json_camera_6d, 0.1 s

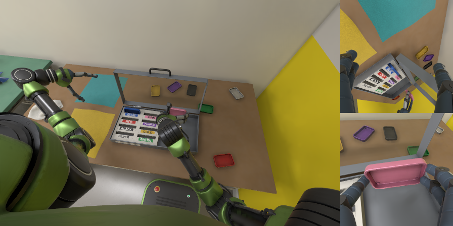R 34 5 727, 43 -25 87, 90 21 -38, 91, tips 0 -56 146, 12 56 147, -12 49 147. L -447 -140 755, 50 26 82, 53 -85 -5, 126, tips 0 75 145, 12 -74 147, -12 -74 147. Base. Camera 1599, 0 -53 -85
{"right": {"position": [0.034, 0.005, 0.727], "rotation": [0.086, -0.946, -0.312, 0.900, 0.208, -0.383], "gripper": 0.091, "thumb": [0.000, -0.056, 0.146], "index": [0.012, 0.056, 0.147], "middle": [-0.012, 0.049, 0.147]}, "left": {"position": [-0.447, -0.140, 0.755], "rotation": [-0.684, -0.464, 0.564, 0.531, -0.846, -0.052], "gripper": 0.126, "thumb": [0.000, 0.075, 0.145], "index": [0.012, -0.074, 0.147], "middle": [-0.012, -0.074, 0.147]}, "base": [0.000, 0.000, 0.000]}

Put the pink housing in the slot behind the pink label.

{"right": {"position": [-0.021, -0.005, 0.740], "rotation": [0.073, -0.912, -0.403, 0.935, 0.202, -0.290], "gripper": 0.076, "thumb": [0.000, -0.047, 0.146], "index": [0.012, 0.044, 0.148], "middle": [-0.012, 0.047, 0.147]}, "left": {"position": [-0.447, -0.140, 0.755], "rotation": [-0.684, -0.464, 0.564, 0.531, -0.846, -0.053], "gripper": 0.126, "thumb": [0.000, 0.075, 0.145], "index": [0.012, -0.074, 0.147], "middle": [-0.012, -0.074, 0.147]}, "base": [0.000, 0.000, 0.000]}
